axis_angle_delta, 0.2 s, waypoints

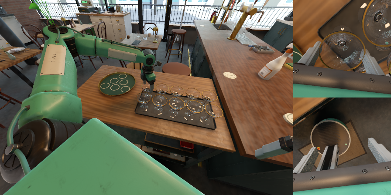R 350 -223 281, 0 -1 -100, 0 -100 1, 110. L 582 319 107, 0 0 -100, -50 -87 0, 86. Base. Camera 144 50 563, 56 36 -74, 53 -85 -1

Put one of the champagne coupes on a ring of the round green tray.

right position: 0.0 0.0 0.0; rotation: 0.95 -0.02 0.32 0.1
left position: -0.1 0.1 0.6; gripper: 8.4
base: 0.0 0.0 0.0
